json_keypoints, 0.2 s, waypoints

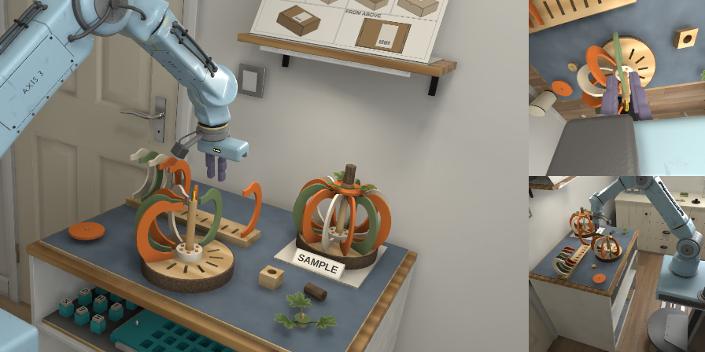R 645 -100 216, 17 0 -99, 1 -100 0, 16. Base. Camera -264 -664 610, 85 41 -34, 47 -87 12
{"arm": {"points": [624.2, -100.0, 334.7, 644.5, -82.0, 216.5, 644.7, -118.0, 216.5]}, "base": [0.0, 0.0, 0.000]}

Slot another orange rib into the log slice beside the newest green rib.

{"arm": {"points": [668.9, -112.2, 338.3, 689.0, -94.1, 220.0, 689.2, -130.1, 220.0]}, "base": [0.0, -0.2, 0.000]}
